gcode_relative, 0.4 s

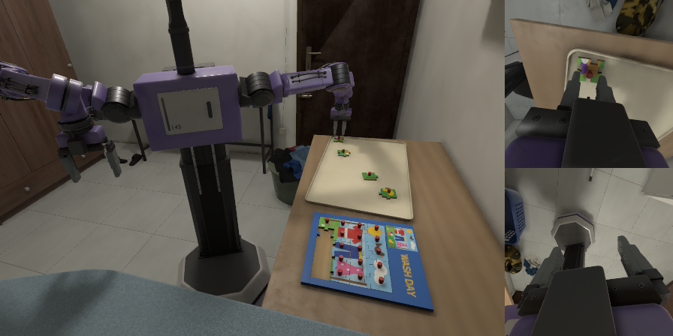R 381 -248 295, 0 0 -100, 0 -100 0, 94. L -201 693 54, 1 -1 -100, 49 87 0, 30. Base. Camera 1068 89 649, -86 9 -50, 15 99 -7

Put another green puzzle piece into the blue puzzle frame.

T2 G91 G1 X-0.3 Y0.0 Z-1.3 A0.1 B0.3 C0.4 S29.9
